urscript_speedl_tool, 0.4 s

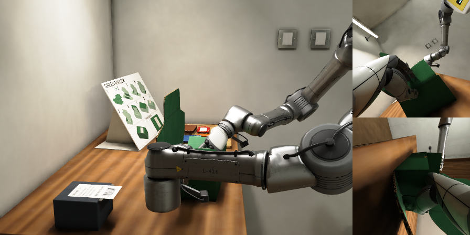R 59 438 1229, -75 66 4, -14 -10 -99, 0, tips 17 42 133, 24 55 136, 5 56 134, -11 57 131. L 30 368 991, 16 59 79, -11 81 -58, 33, tips 14 -26 135, 25 -76 135, 6 -75 135, -11 -75 131. Base. Camera 463, 0 22 98, 100 1 0

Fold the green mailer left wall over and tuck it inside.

speedl(in_tool([0.000, 0.001, -0.001, 0.00, 0.00, 0.00]), a=5) # right
rq_move(255) # right
set_thumb([0.000, 0.000, 0.000]) # right
set_index([0.000, 0.000, 0.000]) # right
set_middle([0.000, 0.000, 0.000]) # right
set_ring([0.000, 0.000, 0.000]) # right
speedl(in_tool([-0.036, 0.004, 0.057, -0.61, -0.01, 0.00]), a=5) # left
rq_move(175) # left
set_thumb([0.000, 0.000, 0.000]) # left
set_index([0.000, 0.003, 0.000]) # left
set_middle([0.000, 0.000, 0.000]) # left
set_ring([0.000, 0.000, 0.000]) # left
set_base([0.000, 0.000, 0.000])
